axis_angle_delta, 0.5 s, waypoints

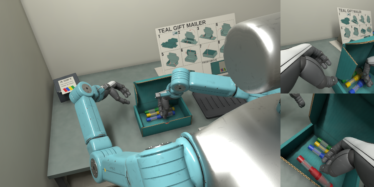R 490 88 903, -27 15 -95, 96 2 -27, 6, tips 15 37 124, 21 58 125, 4 58 125. L 577 221 969, -19 -68 -70, -97 24 3, 34, tips 16 -22 124, 21 -71 125, 4 -71 125. Base. Camera -176 325 1666, 73 -16 -67, -28 -96 -7

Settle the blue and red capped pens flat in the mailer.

right position: -1.7 0.1 -1.5; rotation: -0.14 0.90 -0.40 1.0; gripper: 1.2; thumb: 0.0 -0.3 0.0; index: 0.0 0.3 0.0; middle: 0.0 0.3 0.0
left position: 0.0 0.0 0.0; gripper: 3.4; thumb: 0.0 0.0 0.0; index: 0.0 0.0 0.0; middle: 0.0 0.0 0.0
base: 0.0 0.0 0.0
